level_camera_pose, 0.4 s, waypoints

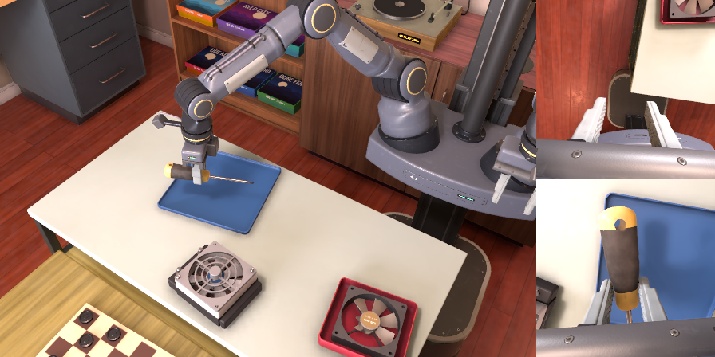R -165 844 841, -6 100 1, 13 0 99, 29. L 445 674 601, 0 100 0, -86 0 51, 46. Base. Camera 963, 0 72 70, 100 0 0
R459711460494600501513500599029 L611669400500600500414500551046 B500500500

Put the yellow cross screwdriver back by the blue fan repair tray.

R456731461500600500537500593015
